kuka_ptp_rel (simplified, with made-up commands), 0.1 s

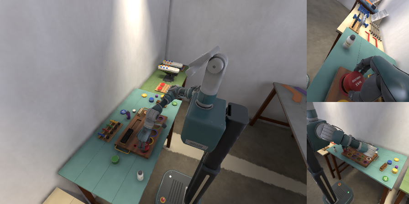R joints 48 41 -80 126 53 -55 2, 331 45 886, 0 1 -100, 17 98 1, 46, tips 16 15 124, 26 76 125, 4 76 126, -10 43 55, -22 42 51. Torso joints 752. Base. Camera 84 564 1754, 28 -71 -64, -92 -39 3

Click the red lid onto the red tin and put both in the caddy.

PTP_REL {A1 -0.78, A2 -0.51, A3 -0.42, A4 -0.71, A5 -2.01, A6 0.40, A7 -0.05}
GRIP(30.8)
